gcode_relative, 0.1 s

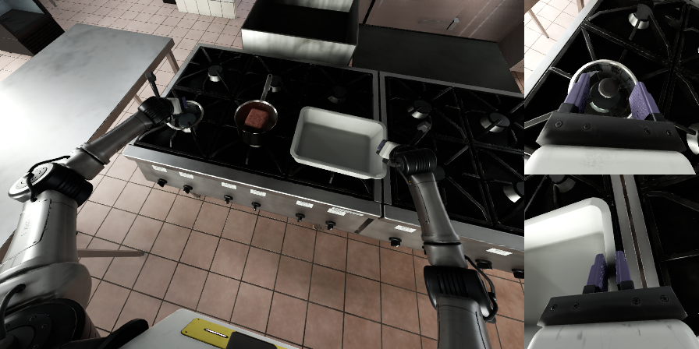R 706 -343 136, 77 5 -64, -3 -99 -11, 16. L 685 517 162, 80 26 -55, 31 -95 0, 64. Base. Camera 218 16 698, 40 11 -91, 26 -97 0

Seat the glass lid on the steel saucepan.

T1 G91 G1 X0.0 Y0.0 Z0.0 A0.0 B0.0 C0.0 S13.0
T2 G91 G1 X6.0 Y2.1 Z-9.5
